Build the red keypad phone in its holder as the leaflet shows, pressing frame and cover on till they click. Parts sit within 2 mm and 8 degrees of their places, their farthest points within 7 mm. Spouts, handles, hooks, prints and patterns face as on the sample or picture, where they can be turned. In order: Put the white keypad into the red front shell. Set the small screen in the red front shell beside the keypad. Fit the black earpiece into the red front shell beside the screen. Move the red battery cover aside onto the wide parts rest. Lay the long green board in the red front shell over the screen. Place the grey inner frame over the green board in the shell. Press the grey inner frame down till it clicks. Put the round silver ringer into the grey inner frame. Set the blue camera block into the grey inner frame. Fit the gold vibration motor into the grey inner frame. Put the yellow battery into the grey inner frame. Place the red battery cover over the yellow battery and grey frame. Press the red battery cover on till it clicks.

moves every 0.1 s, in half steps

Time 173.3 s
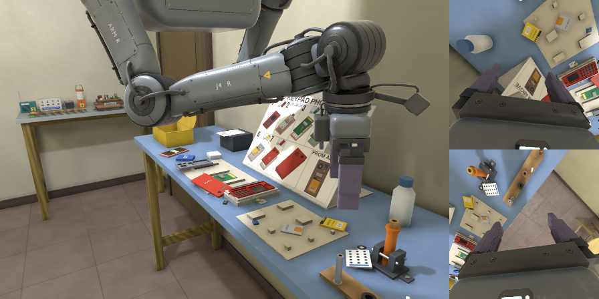C517 R547552363506600504479505402094e466519397 L579563451503600495404504529094e516516518

hold
B499498504
B498494513
B497488526
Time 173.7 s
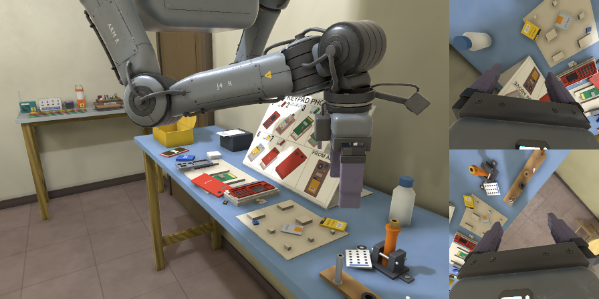C517 R547552364506600504481505402094e466519396 L578563454503600495404504526094e514516518

B495482539
B493477550
B492473559
B492470566
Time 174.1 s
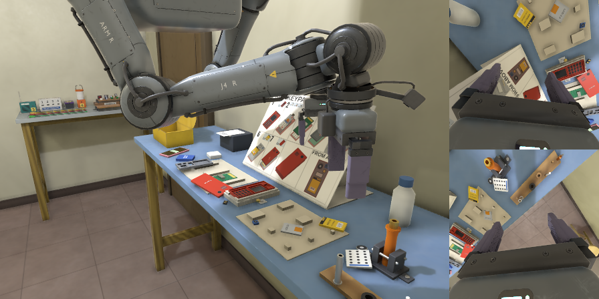C517 R551552373505600505497505400094e466519392 L567563466504600495401504510094e495516519

B492468572
B491466574
B491466574
B492467572
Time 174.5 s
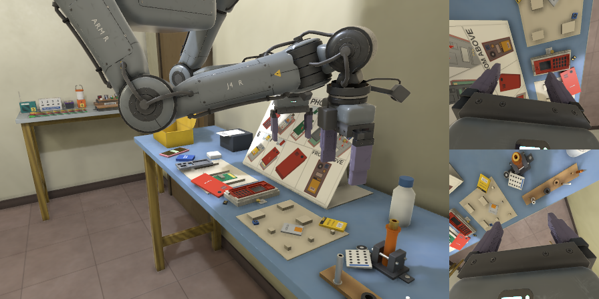C517 R554552386504600506520505402094e467519385 L548563480505600496401504488094e467516516

B492469567
B493473560
B494477551
B495482541
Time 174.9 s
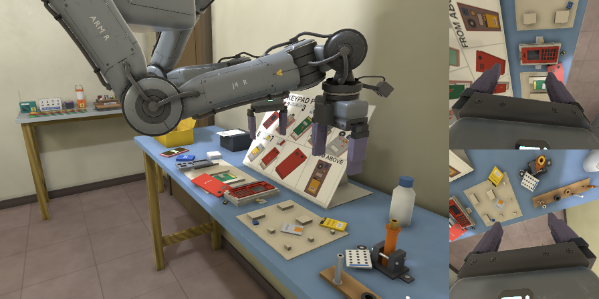C517 R555552396503600507537505407094e469519380 L532563488505600497405504470094e444516508

B496487528
B498493516
B499498507
B499500508
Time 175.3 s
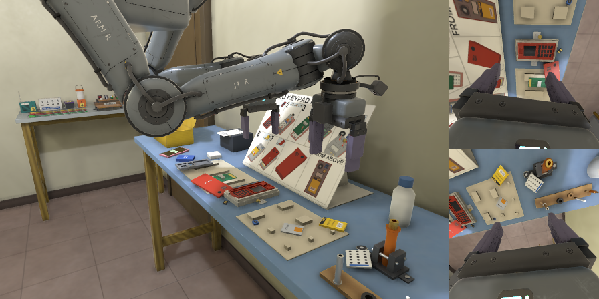C517 R555552399503600507541505409094e470519379 L528563490506600497406504466094e437516505

B497499516
B495498527
B494497538
B493496547
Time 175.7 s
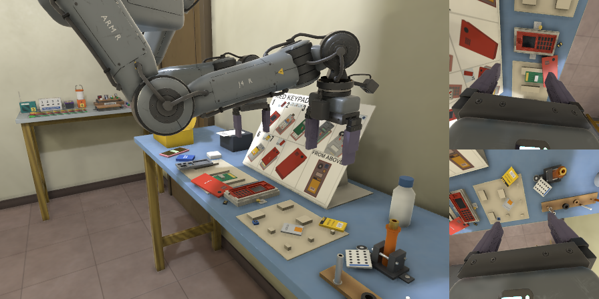C517 R555552410502600507550505413094e472519381 L520563497506600498410504457094e430516505

B492495554
B491494561
B490494566
B489494571
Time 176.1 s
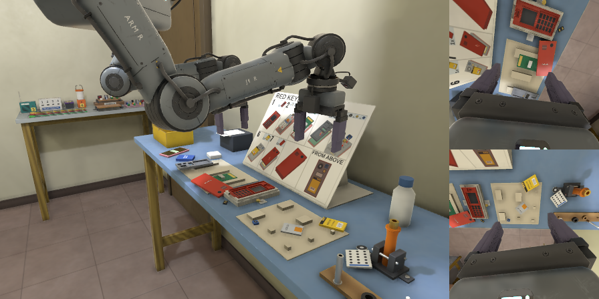C517 R554552430501600507565505424094e478519386 L503563510506600499420504441094e414516500

B489493575
B489493578
B488493578
B488493578
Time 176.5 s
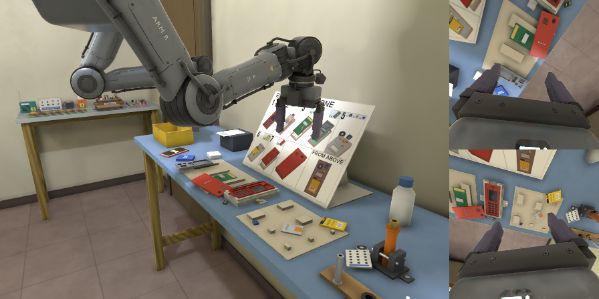C517 R547552456499600507581505442094e484519394 L478562520506600500436504423094e395516489

B489493577
B489493574
B489494570
B490494565
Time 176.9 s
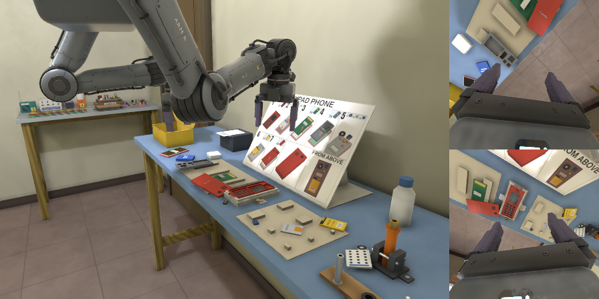C517 R535552477497600507592505462094e487519403 L453563525506600502455504411094e379516475

B492495559
B493495552
B493496543
B494497535
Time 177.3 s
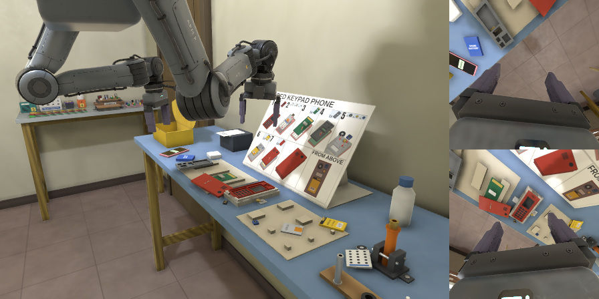C517 R524552489496600506597505476094e488519409 L437563524506600503469504405094e370516463

B496498526
B498499516
hold
hold
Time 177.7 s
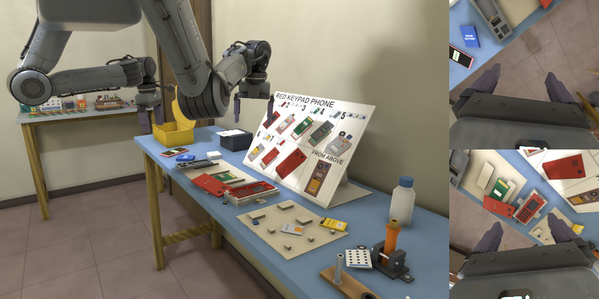C517 R521552492496600506598505480094e488519412 L432563524505600503473504404094e367516459

hold
hold
hold
R503498501500498500500
R509494504502492495500
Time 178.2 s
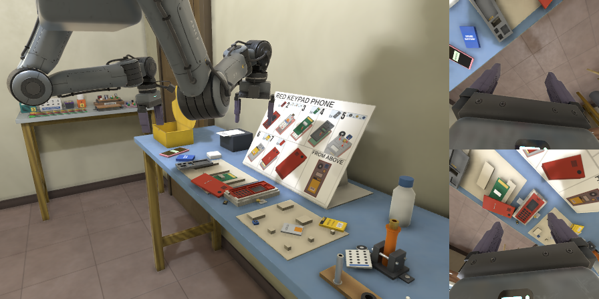C517 R522552493496600506598505481094e488519412 L432563524505600503472504404094e367516460

R521484509501480486500
R535472515502466474500
R546458523502452465500
R554444530500438457500
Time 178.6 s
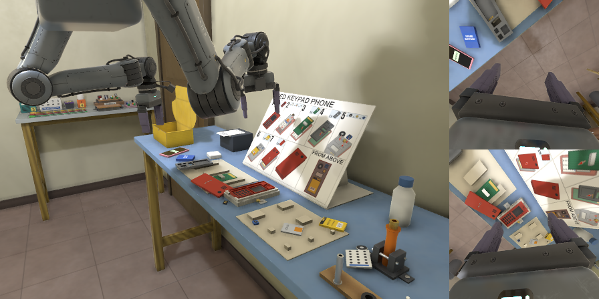C517 R530545497516598510598483512094e494518411 L432563524505600503472504404094e367516459

R559428539497426447500
R558418546491414439500
R552410552481404431500
R540406554474396425500
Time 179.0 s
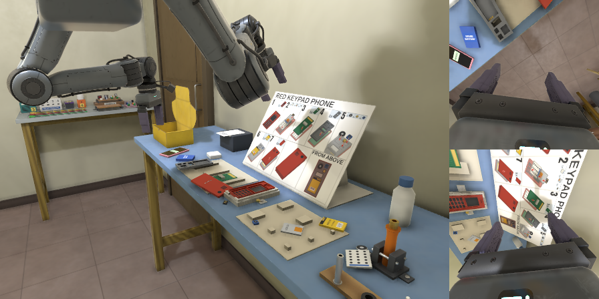C517 R542526507550583524550449570094e508511409 L432563524505600503473504404094e367516459

R524406553464390419500
R506414549452388414500
R491432539441388409500
R479456525431388408500
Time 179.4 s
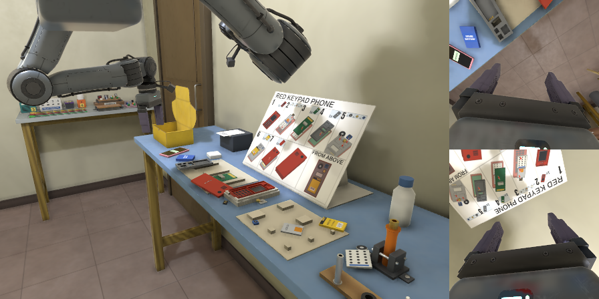C517 R542509517566556550449485585094e526498405 L432563524505600503473504404094e367516459

R476482506424390407500
R475508484416396409500
R482530457410402412500
R490546433410408419500
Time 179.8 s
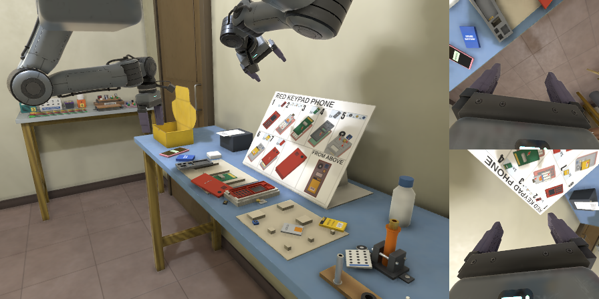C517 R537512511556551565428569509094e541479396 L432563524505600503473504404094e367516459

R503556410409412426500
R509560393412418436500
R514558377415426446500e524430442
R517552369420432456500e516432444
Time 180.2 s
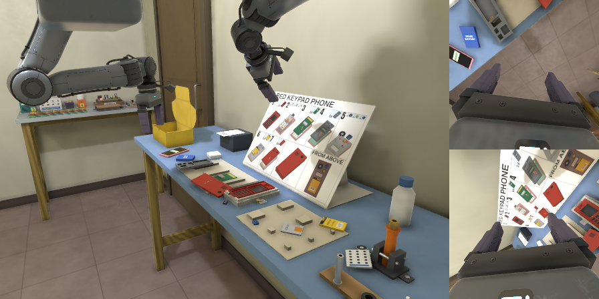C517 R540524486546568557486570430094e549462383 L432563524505600503472504404094e367516459

R518544366425438465500e510440447
R515536370431446473500e509448452
R513526378440452480500e503452455
R509518389447460485500e501464463
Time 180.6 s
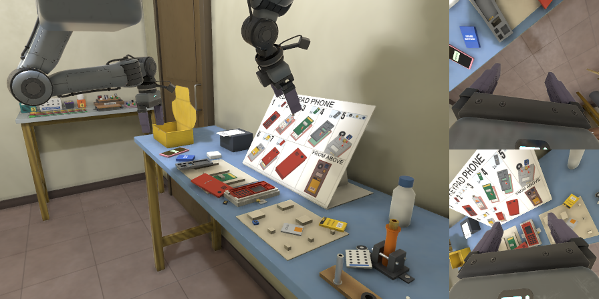C517 R543531458542583538530526408094e550450371 L432563524505600503472504404094e367517459

R505514402454466490500e498472470
R504510421466474495500e497472472
R502506440474482498500e497480481 Le499504503
R499502460481488499500
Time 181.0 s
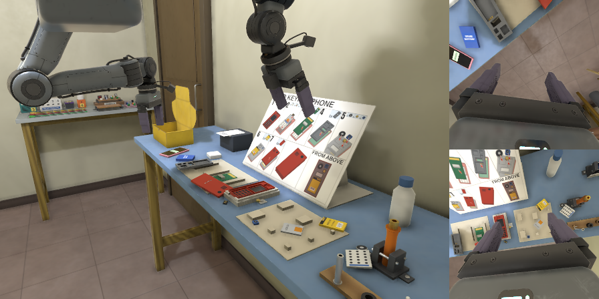C517 R544533441540589524548502412094e550445365 L432562524505600503473504404094e367517460

R501498484
R500502496497498499500
hold
hold
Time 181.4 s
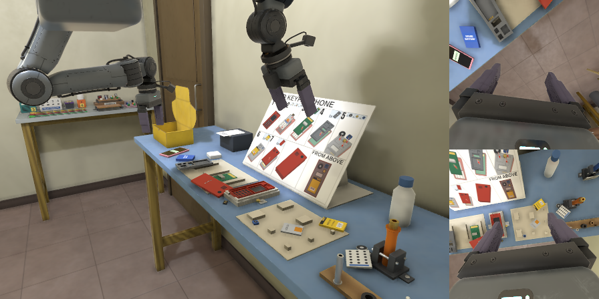C517 R544533440540589522549500413094e550444364 L432563524505600503473504404094e367516459

R500500500
hold
L504500500500502500500
L515502499499508498500
L528502497501516497500
L538502496503522496500
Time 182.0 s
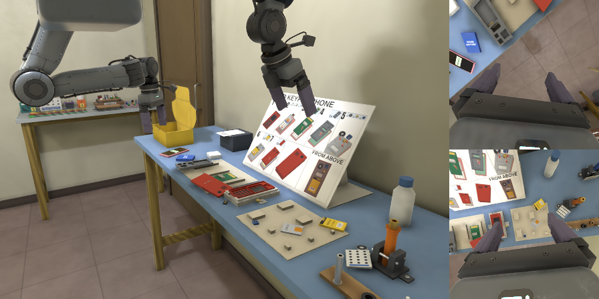C517 R544533440540589522549500413094e550444364 L436563523507600503467505406094e368518461

L548502497502530495500
L562502494502536495500
L574500490503542494500e527520529
L580498489505550493500e532520531
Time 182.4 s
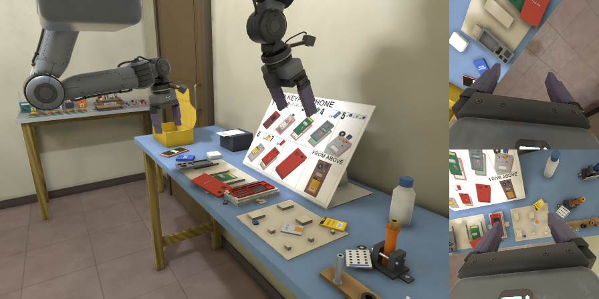C517 R544533440540589522549500413094e550444364 L449563522511599502443508418094e373521466

L592494485509558491500e541520530
L599492482511564490500e545522535
L604488479513568491500
L608482477516572492500
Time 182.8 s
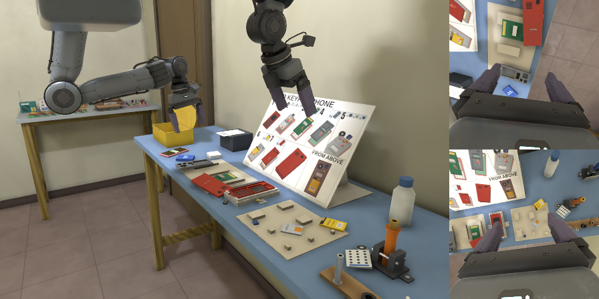C517 R544533440540589522549500413094e550444364 L470562518519598503412518455094e383526474

L611478475520580494500e563516546
L613476470524584494500e564512552
L612472468528586494500e566508553
L611464466533588494500e571504553
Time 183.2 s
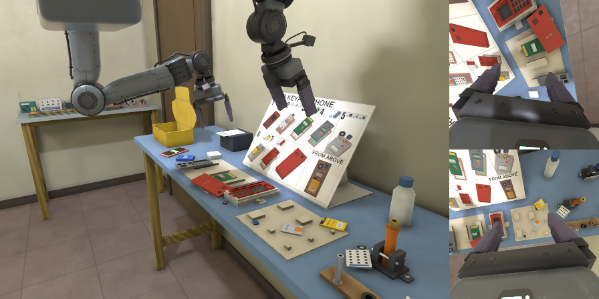C517 R544533440540589522549500413094e550444364 L495556512526596507405524520094e397529486

L610456464537590494500e573498557
L607446464542588494500e574492558
L606436460545586490500e576486559
L603424455548582488500e575480560
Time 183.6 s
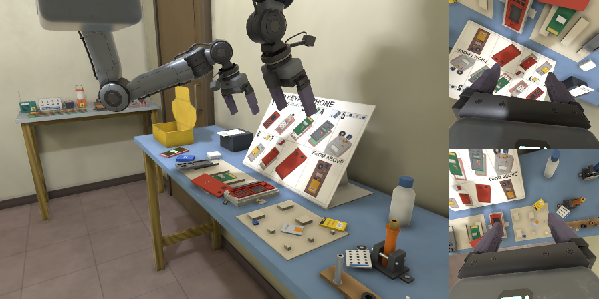C517 R544533440540589522549500413094e550444364 L519545504538591516441510580094e414527500

L595414448551578485500
L586406441551574482500
L573406432552570479500
L559412428552568479500
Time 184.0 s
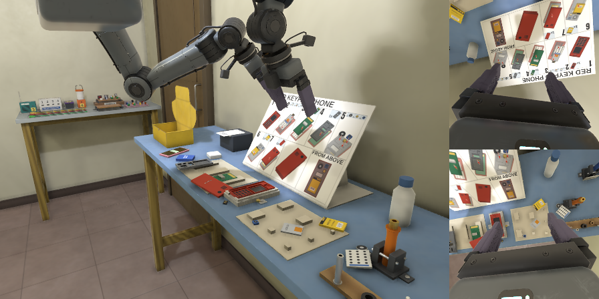C517 R544533440540589522549500413094e550444364 L538525492560576523494476597094e430519515

L545420427554566483500
L532432429555564484500
L520450435557560488500
L508466446559558492500
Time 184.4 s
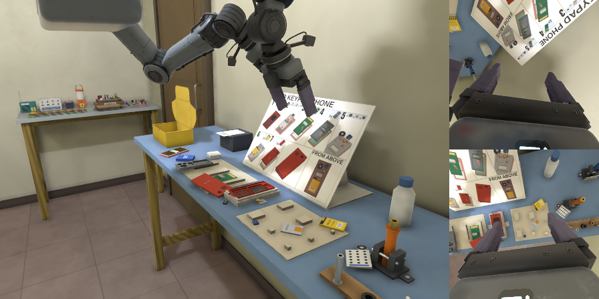C517 R544533440540589523549500413094e550444364 L546510476578559519531436570094e444505528

L500480457561554495500
L494494472560550498500
L492504484557548501500e531424542
L487512493557546506500e528426535
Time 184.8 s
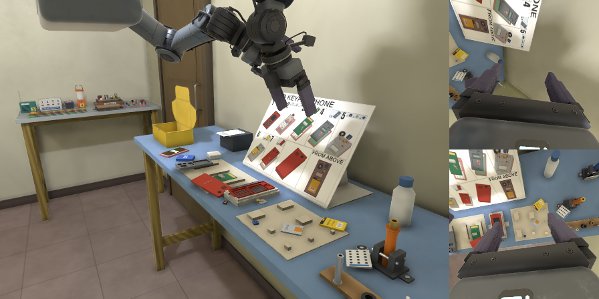C517 R544533440540589523549500413094e550444364 L545508470585551512548414518094e453488539

L482520500556542507500e523426531
L478530505553542510500e519428528
L473538512550542517500e516430521
L467542515545540521500e516432517
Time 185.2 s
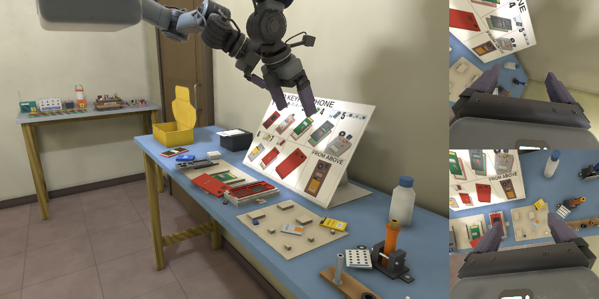C517 R544533440540589523549500413094e550444364 L540514471584554505552422466094e457471545

L461546521543538525500e514434513
L454550529540534529500e514438509
L448548539536530531500e511436503
L446544547535526531500e509442504
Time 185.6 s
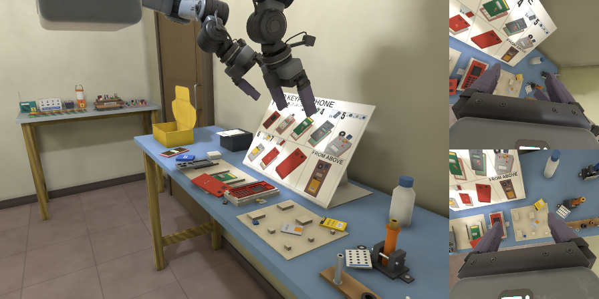C517 R544533440540589522549500413094e550444364 L530525477572569503552449431094e460456547

L448538555533520532500e510446497
L448532557530516532500e510450497
L451522557527512529500e506456499
L456516557525508525500e503460494
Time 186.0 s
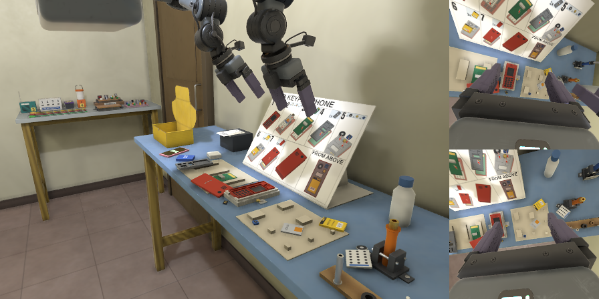C517 R544533440540589523549500413094e550444364 L518532489555582512550479416094e461446548

L462510552520504521500e504466495
L469506544517502518500e506474494
L475502534514502513500e503482496
L485500524509500509500e503486496
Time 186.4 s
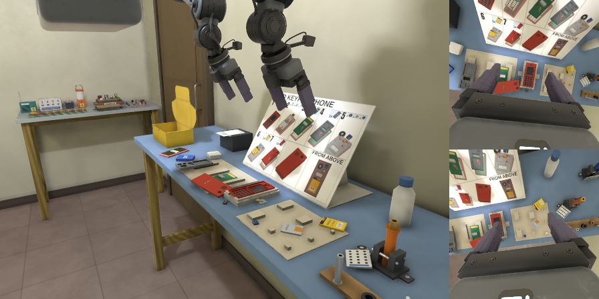C517 R544533440540589523549500413094e550444364 L511533499544587522549497413094e461439547

L491500514506500506500
hold
hold
hold
R500504500 L500504500
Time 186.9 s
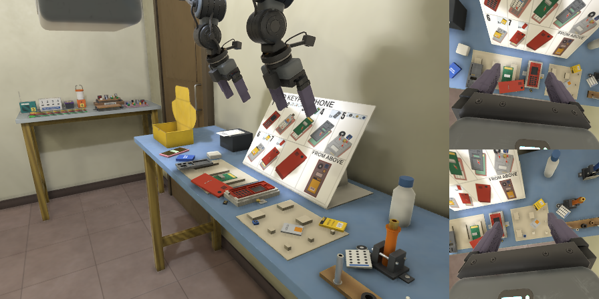C517 R544533440540589522549500413094e550444364 L510533501542587524549500413094e462438547

R500518500e500516500 L500518500e498518501
R500534500e500532500 L500534500e498534501
R499546498e500542500 L500546500e500544500
R500546500e500544500 L500546500e500546500
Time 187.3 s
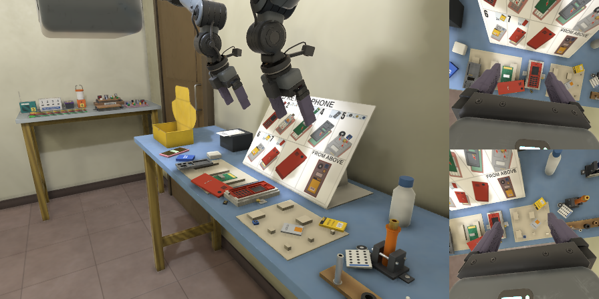C517 R544540440540589522549500413094e550450364 L510540501542587524549500413094e462445547

R500540500e500540500 L500542500e500540500
R500532500e500534500 L500532500e500532500
R502536499e500536500 L500534500e500536500
R500542500e500542500 L500542500e498542501
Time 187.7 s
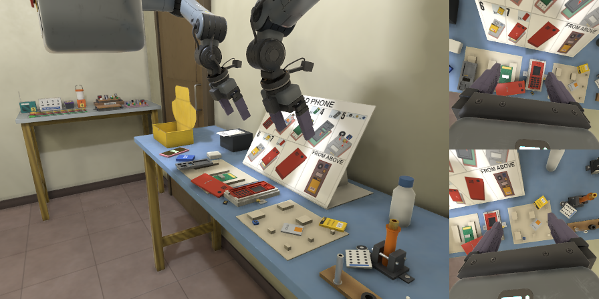C517 R544549440540589522549500413094e550459364 L510549501542587524549500413094e462454547

R500538500e500538500 L500538500e498538501
R500528500e500532500 L500528500e498530501
R500516500e499520498 L500516500e499520498
hold
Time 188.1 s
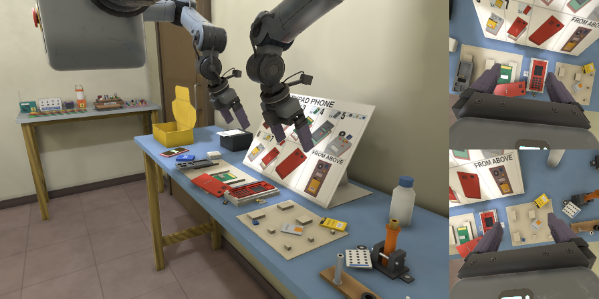C517 R544555440540589523549500413094e550466364 L510555501542587524549500413094e462461547

hold
hold
R500502500
R500500500500500500480 L500500500500500500486
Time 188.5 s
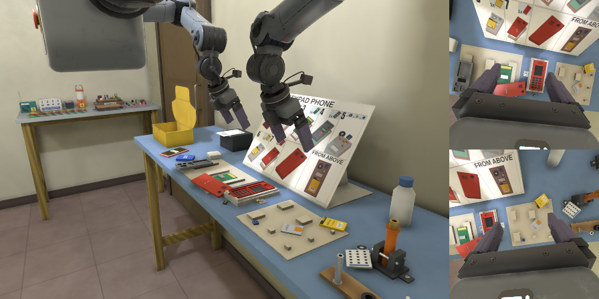C517 R544555440540589523549500413094e550466364 L510555501542587524549500413094e462461547

R504506495500502500500 L498502501500502500500
R509514486500506500500 L496506500500506500500
R517528473500514500500 L488514504499514503500
R528544458502524499500 L482522505500522504500
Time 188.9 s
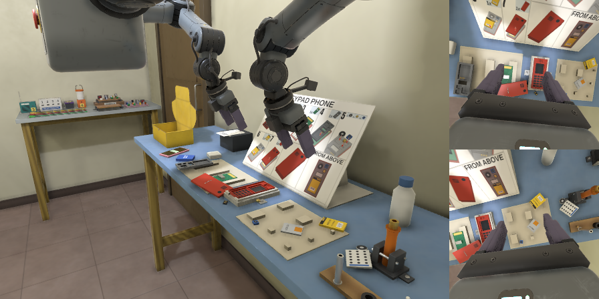C517 R547560436542589519542500409074e549468362 L508557502543588521542501409080e459462549

R536556447501530497500 L477528508500530504500
R540562438501534497500 L475530509501534506500
R542566437501534497500 L473530510503534505500
R542566435500536496500 L472532508503534505500
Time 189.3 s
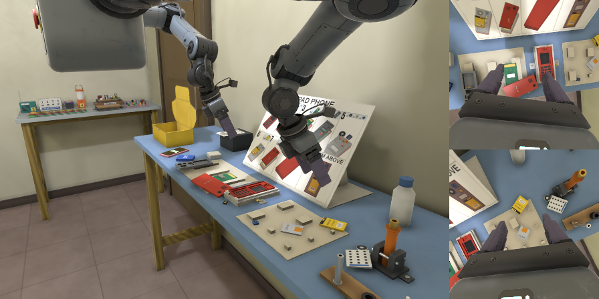C517 R557574422547588508518500402074e547475355 L503564503543590511518504402080e449465557

R541566436500536496500e493526483 L473532510503534505500
R542566437501534497500e493520486 L473532510503536505500
R542564437501534497500 L472532508502536504500
R539564437501534497500 L473532510502536504500
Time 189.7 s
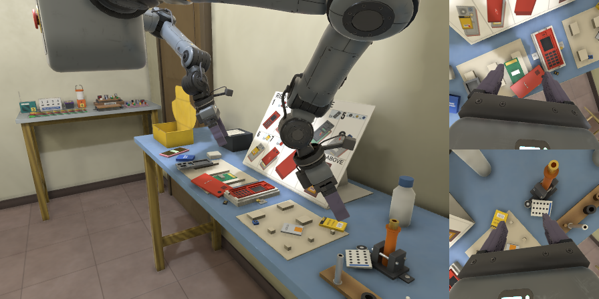C517 R566588409550587496491500400074e545481352 L497571505541591502492506401080e439469562

R535560443499532498500 L472532510505536504500
R531550452498528496500 L472532510505534504500e457522513
R523544463499520498500 L472532510505534504500e451532514
R516542471500514500500 L472532510505536504500e450534513
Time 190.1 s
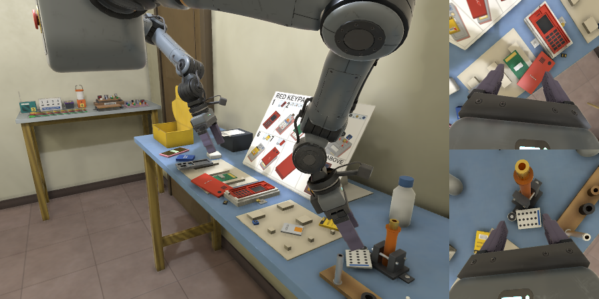C517 R572600398549586485472500404074e544486352 L490578508538593495465509407080e429474566

R512534480499510498500 L473532510505536502500e461524507
R507524487499506498500 L472532510505536502500e470512507
R505514493 L473530512505534502500e473510505
L474530511505532502500e471520502
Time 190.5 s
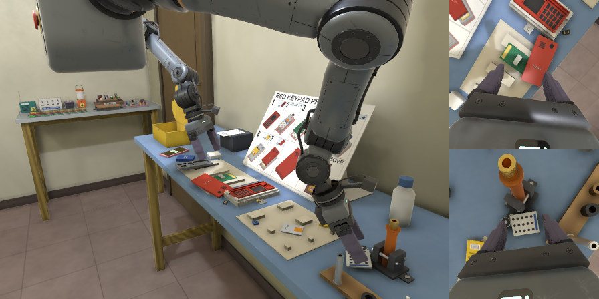C517 R574604396549586483468500405074e544489353 L484585510534593489442512420080e421478567

R500500500 L477526508505530502500e472520503
L480522506504524503500
L485516506503516501500
L491510505502512499500
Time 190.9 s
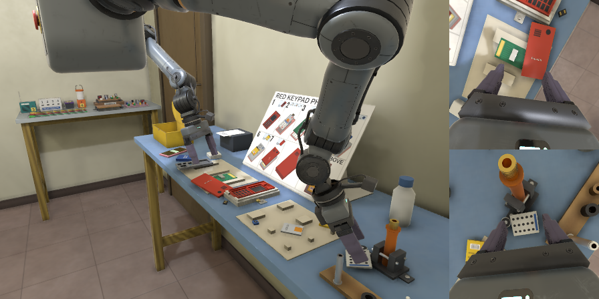C517 R574604396549586483468500405074e543489353 L480589511531594486429513430080e417480568

hold
hold
L500500500
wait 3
R500506500
